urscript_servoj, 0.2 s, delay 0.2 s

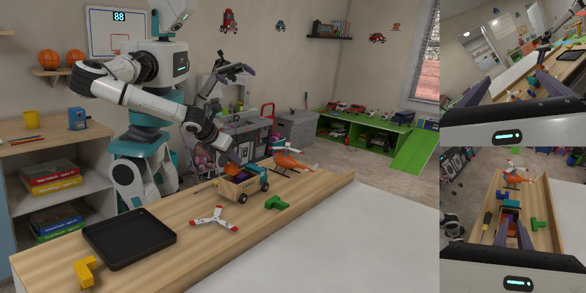R joints 56 93 -76 112 -52 37 -64, 437 -316 156, 42 61 -67, 82 -57 1, 22. L joints 6 21 32 137 -80 86 -47, 379 173 373, 48 -87 -11, -84 -42 -33, 128. Torso joints 366. Base. Camera 547 -1340 574, -15 93 -34, 98 18 6
servoj([0.9761, 1.6187, -1.3307, 1.9491, -0.9052, 0.6509, -1.1115]) # right
rq_move(211) # right
servoj([0.1015, 0.3729, 0.5642, 2.3983, -1.4030, 1.4943, -0.8151]) # left
rq_move(0) # left
set_torso([0.366])
set_base([0.000, 0.000, 0.0000])

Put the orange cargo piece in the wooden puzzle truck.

servoj([0.9613, 1.6036, -1.3442, 1.9390, -0.8882, 0.6491, -1.1608]) # right
rq_move(255) # right
set_base([0.000, 0.000, 0.0003])
